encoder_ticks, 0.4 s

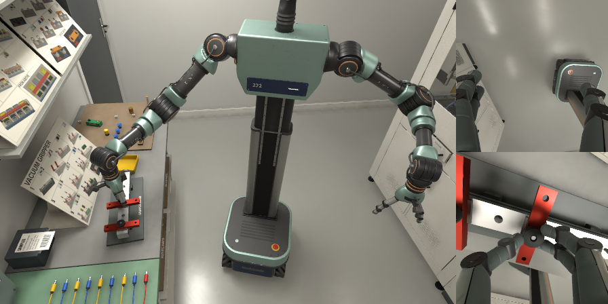R joints 24 38 59 -146 92 -63, 484 -549 97, -5 1 -100, -72 -70 3, 21, tips 0 -19 145, 12 19 146, -12 18 146. L joints -13 64 100 -118 81 -81, 378 503 138, 0 0 -100, 0 -100 0, 126, tips 0 75 145, 12 -74 147, -12 -74 147. Torso joints 880. Base. Camera 1167 7 1046, -73 -14 -66, -19 98 1
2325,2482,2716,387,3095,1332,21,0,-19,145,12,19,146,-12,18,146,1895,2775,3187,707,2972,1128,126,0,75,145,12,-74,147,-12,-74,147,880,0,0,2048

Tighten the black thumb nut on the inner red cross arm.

2321,2495,2709,425,3079,1940,6,0,-9,141,12,10,143,-12,12,144,1895,2775,3187,708,2971,1128,126,0,75,145,12,-74,147,-12,-74,147,880,0,0,2048
